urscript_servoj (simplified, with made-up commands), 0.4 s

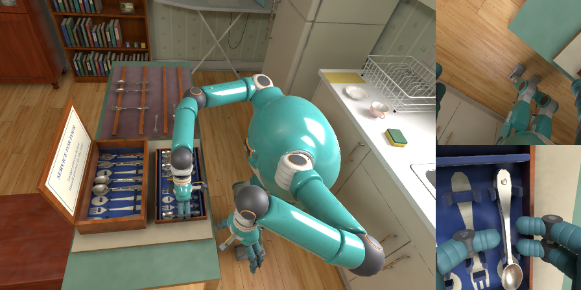R joints 127 12 -79 68 102 -70 -7, 453 244 31, -2 31 -95, 1 95 31, 14, tips 0 -16 129, 12 15 131, -12 15 130. L joints 121 126 -68 120 -62 108 -28, 319 440 186, -1 0 -100, 57 -82 -1, 126, tips 0 75 145, 12 -74 147, -12 -74 147. Torso joints 365. Base. Camera 485 718 914, -17 -66 -73, -98 14 10
right: servoj([2.2195, 0.2087, -1.3856, 1.1851, 1.7727, -1.2197, -0.1302])
right: rq_move(227)
right: set_thumb([0.000, -0.016, 0.129])
right: set_index([0.012, 0.015, 0.131])
right: set_middle([-0.012, 0.015, 0.130])
left: servoj([2.1201, 2.1923, -1.1790, 2.0876, -1.0865, 1.8823, -0.4929])
left: rq_move(0)
left: set_thumb([0.000, 0.075, 0.145])
left: set_index([0.012, -0.074, 0.147])
left: set_middle([-0.012, -0.074, 0.147])
set_torso([0.365])
set_base([0.000, 0.000, 0.0000])

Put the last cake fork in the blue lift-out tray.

right: servoj([2.2590, 0.2275, -1.3873, 1.1898, 1.8147, -1.2318, -0.1342])
right: rq_move(226)
right: set_index([0.012, 0.015, 0.130])
right: set_middle([-0.012, 0.014, 0.130])
left: servoj([2.1205, 2.1924, -1.1783, 2.0882, -1.0861, 1.8830, -0.4921])
set_base([0.000, 0.000, 0.0001])
